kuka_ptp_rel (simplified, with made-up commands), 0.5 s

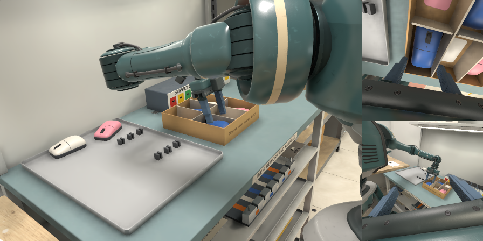R joints 6 43 25 118 -46 88 -69, 328 -240 323, 4 100 -7, 93 -1 38, 110. L joints 68 54 -76 94 -87 87 90, 448 246 76, -17 -22 -96, 78 -63 1, 65. Torso joints 446. Base. Camera -413 337 455, 91 2 -41, -1 -100 -7

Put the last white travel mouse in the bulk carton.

L: PTP_REL {A1 1.47, A2 0.37, A3 0.77, A4 0.81, A5 1.06, A6 1.81, A7 0.80}
L: GRIP(66.0)
